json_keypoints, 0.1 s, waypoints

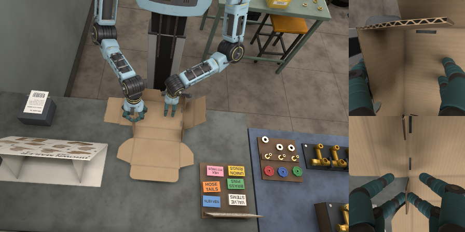R 461 -119 69, 11 -1 -99, 2 100 0, 40, tips 19 -28 131, 19 28 131, -19 7 128, -19 -8 128. L 341 44 29, -19 0 -98, 98 1 -19, 112, tips 18 66 131, 19 -66 131, -19 -66 131, -19 66 131. Base. Camera 946 -26 1062, -45 8 -89, -5 99 12
{"right": {"points": [447.1, -118.1, 187.9, 460.3, -148.7, 68.8, 461.4, -88.7, 68.6], "thumb": [18.5, -28.2, 131.1], "index": [18.6, 28.0, 131.4], "middle": [-18.6, 6.7, 128.1], "ring": [-18.6, -7.7, 128.3]}, "left": {"points": [363.9, 44.8, 146.5, 405.4, 44.8, 16.0, 276.2, 43.8, 41.4], "thumb": [18.5, 66.2, 131.2], "index": [18.6, -66.0, 131.2], "middle": [-18.6, -66.0, 131.1], "ring": [-18.6, 66.0, 131.2]}, "base": [0.0, 0.0, 0.000]}

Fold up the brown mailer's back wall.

{"right": {"points": [439.6, -116.4, 190.3, 452.7, -147.1, 71.3, 453.6, -87.2, 70.9], "thumb": [18.5, -27.8, 131.2], "index": [18.6, 28.4, 131.4], "middle": [-18.6, -3.5, 123.5], "ring": [-18.6, 2.7, 123.7]}, "left": {"points": [365.0, 45.0, 145.8, 405.2, 44.7, 15.0, 276.4, 43.8, 41.4], "thumb": [18.2, 65.5, 131.5], "index": [18.6, -65.4, 131.7], "middle": [-18.6, -65.4, 131.8], "ring": [-18.6, 64.2, 132.8]}, "base": [-0.1, 0.0, 0.000]}
